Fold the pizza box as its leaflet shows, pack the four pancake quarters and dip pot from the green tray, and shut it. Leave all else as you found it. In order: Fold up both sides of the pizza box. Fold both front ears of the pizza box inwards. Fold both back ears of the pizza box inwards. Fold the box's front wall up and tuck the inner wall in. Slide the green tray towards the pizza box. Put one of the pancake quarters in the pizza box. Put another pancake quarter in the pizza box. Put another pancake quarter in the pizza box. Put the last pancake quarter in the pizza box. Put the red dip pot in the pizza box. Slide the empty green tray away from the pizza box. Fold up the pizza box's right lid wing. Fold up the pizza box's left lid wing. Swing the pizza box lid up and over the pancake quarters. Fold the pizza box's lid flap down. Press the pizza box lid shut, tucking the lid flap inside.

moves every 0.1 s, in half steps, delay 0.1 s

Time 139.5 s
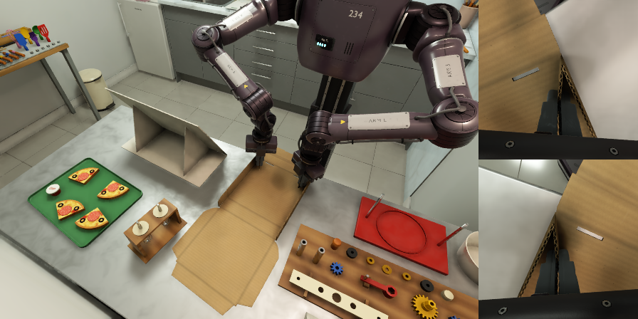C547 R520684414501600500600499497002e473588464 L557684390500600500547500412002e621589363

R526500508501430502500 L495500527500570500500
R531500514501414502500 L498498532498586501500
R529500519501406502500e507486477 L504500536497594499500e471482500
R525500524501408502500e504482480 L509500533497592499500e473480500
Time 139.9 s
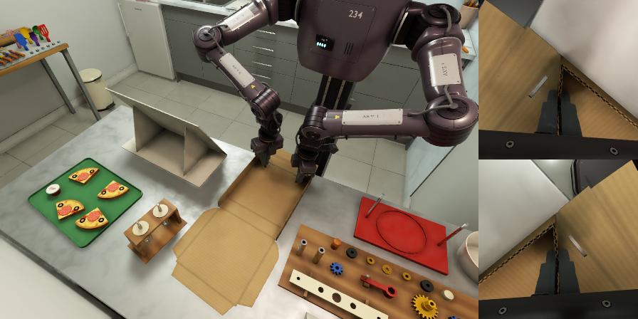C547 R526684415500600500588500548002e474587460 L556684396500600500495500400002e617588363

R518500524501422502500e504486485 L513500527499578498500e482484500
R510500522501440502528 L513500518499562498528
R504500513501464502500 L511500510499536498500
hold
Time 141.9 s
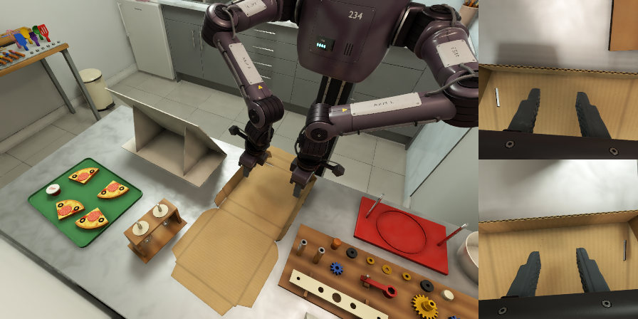C547 R507672393490598518552490585042e486566440 L551672371501600501445501417042e616570360

R442500448509502509500 L485502432e484502503
R446506457508504507500 L488504437498498501500e482504504
R432508475505504506500 L489506426498498501500e478504506
R408514502 L495514407e470508508
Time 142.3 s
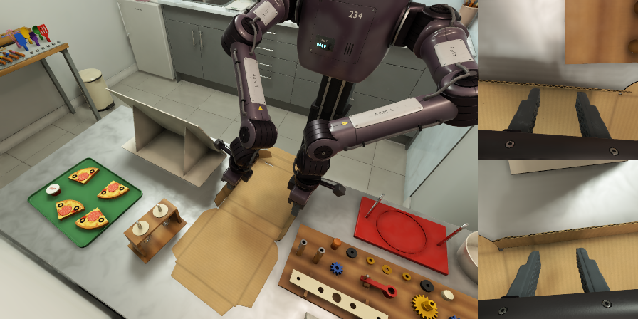C547 R494673381485596526555486582042e501570430 L547672355500600500446500416042e614570360

R416514518501500502500 L499512420e475510508
R455508517 L500502462e482506504
hold
hold
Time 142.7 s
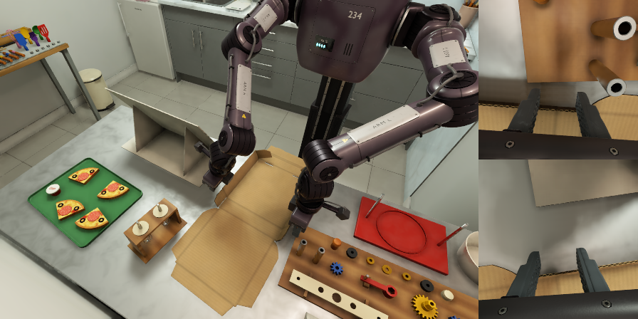C547 R480676382485595527556486582042e502574430 L546675341500600500446500416042e610571361

hold
hold
L499500503
R500498509
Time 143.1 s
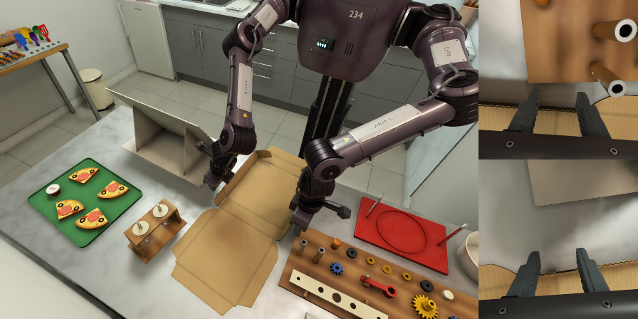C547 R481675383484595527556486582042e502574430 L547675342500600500446500416042e610571361

hold
hold
hold
hold
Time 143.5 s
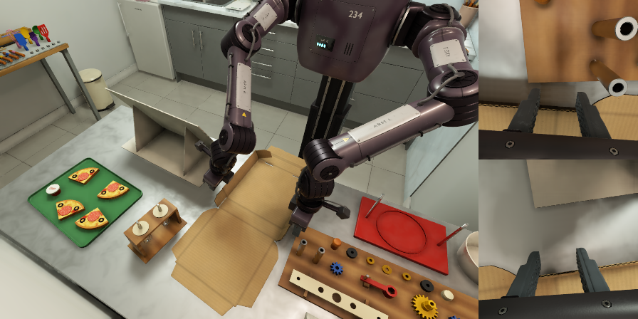C547 R481675383484595527556486582042e501573430 L547675342500600500446500416042e610571361

R502528508 L500528504500498500500
R503554510497500499500 L495552509
R509548505489498496500 L491548513
R516524497480498494500 L483526515
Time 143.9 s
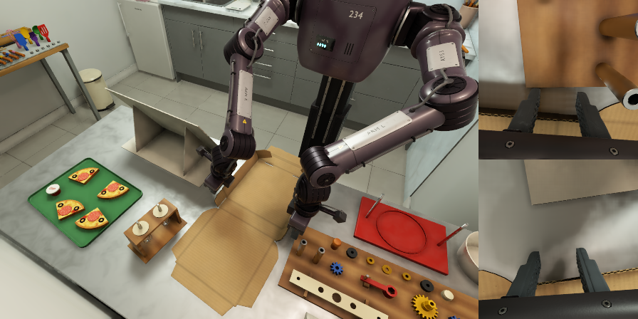C547 R481683383485596525555487582042e503578430 L546682342500600500447500415042e608575362

R523506491472498491500 L477510518
R530498488468494484500 L475500521500504500500
R530496488477476480500 L475500521500524500500
R525500488489452481495 L477500518500546500495
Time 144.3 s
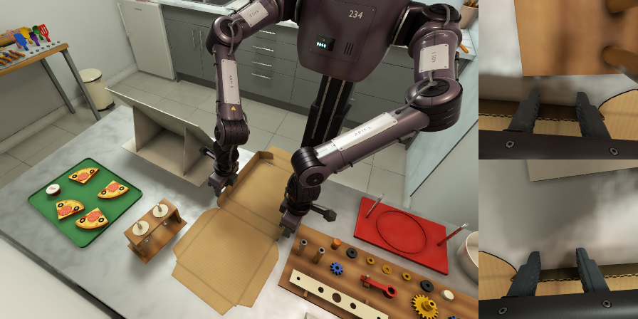C547 R486684381493600505551500586042e489574439 L541684346500600500444500417042e604578364

R523500489495430489500 L483498515500568500500
R523498493497416495489e507498492 L485500516500584500489e468480513
R522496496499410498500e508506494 L489498519501592502500e471476509
R519498502500408500483e508510494 L493496519501592502487e481484507
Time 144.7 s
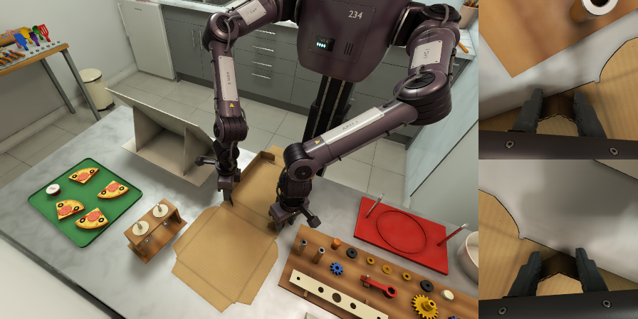C547 R490685379499600500498500600034e486572441 L537685348501600500409501458032e598575366

R520498504499408498500e508504494 L492496520501592502500e487496506
R519498502499410498490e508500494 L491496518501592502490e487500506
R513498500499412498500e506504495 L495498513501588502500e495504504
R514498498499422498492e506504495 L493496512502580504492e497502504
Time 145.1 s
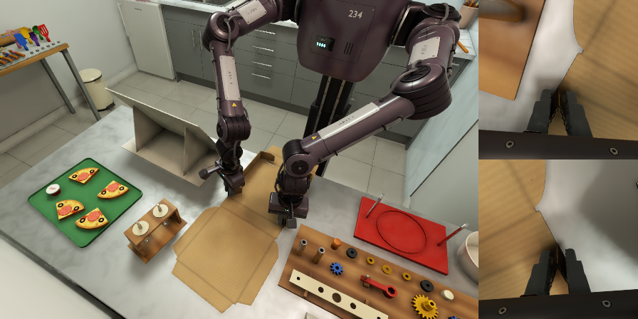C547 R492685380499600501435499576016e486571440 L537685351502600499403502526016e596572367

R507498501499452498493 L499496507502548504500e504502500
R506496499 L496496506
R501496502 L500498504502502504500
R499498503496502497495 L503498501502500504497
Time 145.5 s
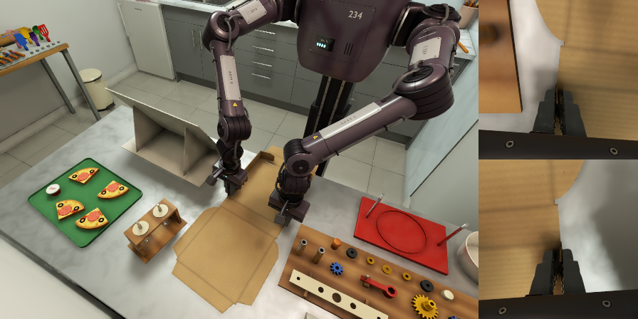C547 R492685380499600501415499553010e486571440 L538685351502600500415502553008e597572367

hold
hold
R501498502500500500500
hold
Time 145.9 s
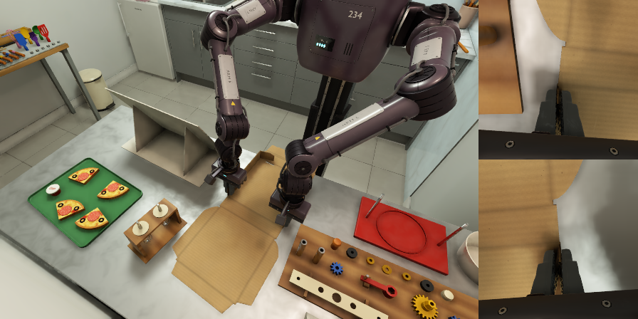C547 R492685380500600500415500553006e485571441 L538685351501600500415501553005e598572366

L502496504500500500507
R503498501500500500540 L502496504500500500540
R503498501500500500540 L499498503501500502540
R503498501500500500540 L499498503501500502540
R504498503500500500540 L503498501500500500537
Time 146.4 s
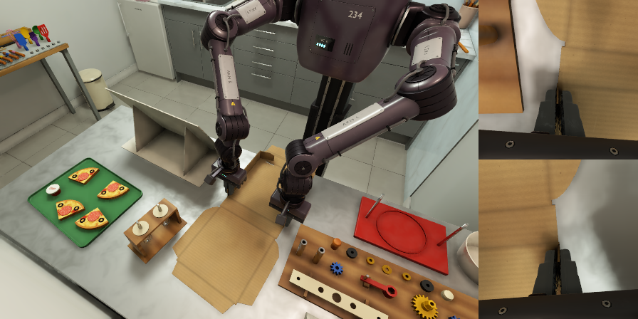C547 R492685380500600500415500553005e485571441 L538685351500600500415500553013e598572366

R502498504500500500538
R499496503 L504498503
hold
hold
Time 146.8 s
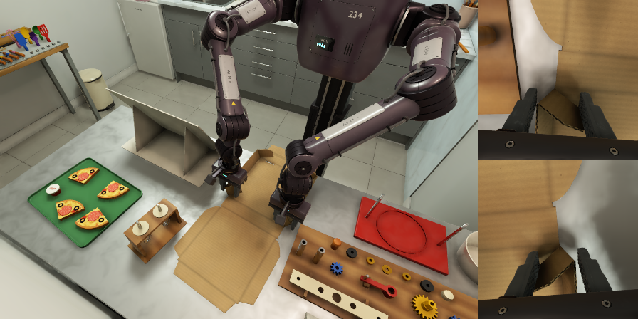C547 R492685380500600500415500553045e485571441 L538685351500600500415500553050e598571366

hold
hold
R503498501500500500526 L501498502498498501526
R512494497 L493494508
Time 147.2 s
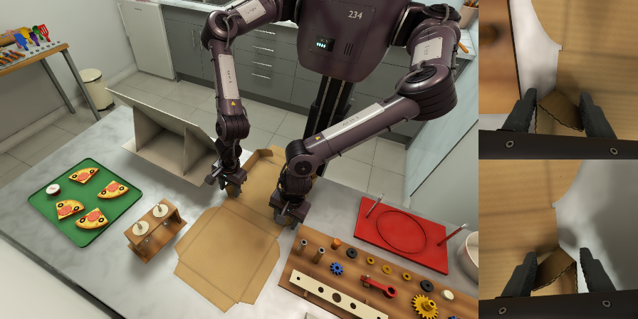C547 R492684380500600500415500553050e485571441 L538685351500600500415500553050e598571366

R521490492 L485490514500500500500
R515492495 L487490511
R504496500
L501498502
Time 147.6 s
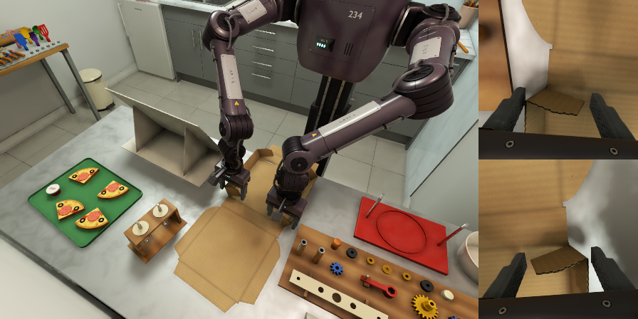C547 R495683378500600500415500553076e486570440 L535683352500600500415500553076e596571367

hold
hold
hold
hold
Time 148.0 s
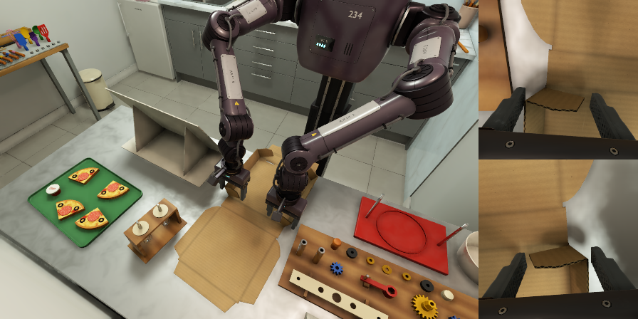C547 R495683378500600500415500553076e486570440 L535683352500600500415500553076e596571367

R503498501
hold
hold
hold
R506456504500500500517 L503454512501500502513
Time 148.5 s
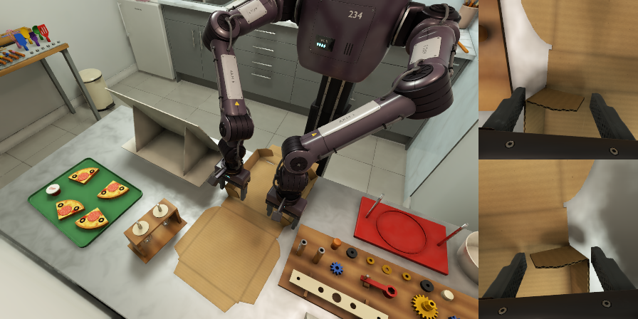C547 R495683378500600500415500553076e487570440 L535683352500600500415500553076e596571367

R513420509500500500521 L510416526502500504500
R523436525499500503500 L535430554504500509500
R532480540502500504526 L559470585508500512486e582478472
R536500543504500503500 L568486596511500514500e589492477
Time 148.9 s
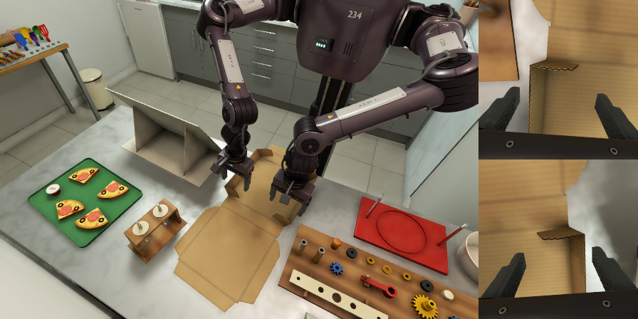C547 R498672382499600500415499553086e483563443 L540671361495600502415495553089e605563363

R533502542504500503512 L567490594511500514469e589498482
R528502535 L565492593510500515500
R522504532501500502500 L566496597510500515476
R513504523 L566498597511500513500
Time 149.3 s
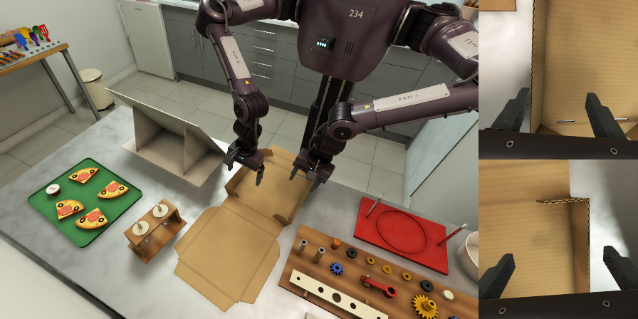C547 R505673390497600502415497553105e481562445 L555669381484598509417481552058e626562358

R509502514501500502500 L566500597510500511500e568514503
R503502507 L566504595508500512500e567516506
R501502502 L566506595508500512500e573532514
R500502500 L567512592508500512500e585550524
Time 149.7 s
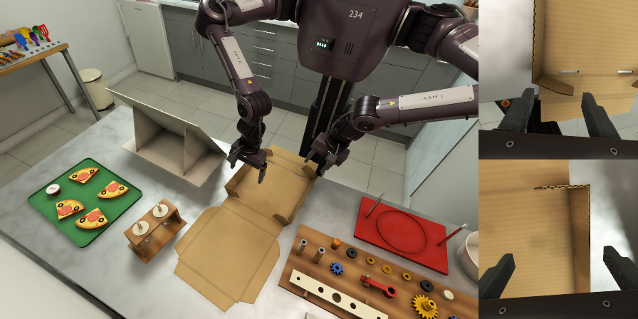C547 R506674392496600502415495553105e481563445 L569670402474595516419470550055e642566359

R501502502 L562526588507500510500e581560530
L549558570503500507500e554566529
L532578549e527566525
L517556527e510544515
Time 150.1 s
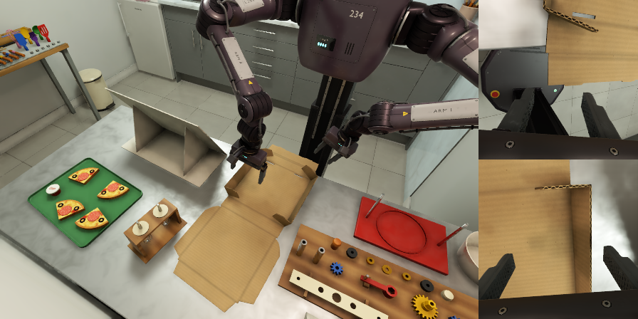C547 R507674392496600502415495553105e481563445 L581679419468593519421463549055e658578365

L504520509
hold
hold
L501498502
hold
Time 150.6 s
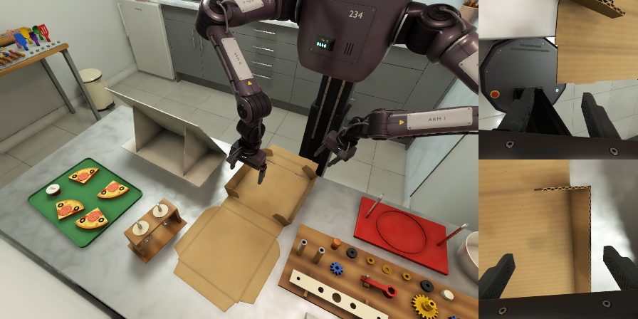C547 R506674392496600502415495553105e481563445 L582684421468593520421463549055e660584367

R502522508 L503514505
R507564514 L507540510
R507578514 L506550508502502499500
R504560509 L501540502
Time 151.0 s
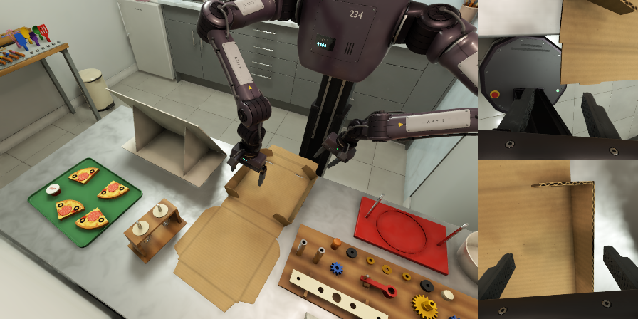C547 R507681393496600502415495553105e482567444 L583688422468593520421463549055e659586368

R502532504 L495524494
R500514504 L492510488
L492496488
R502512504503502501500 L494482492
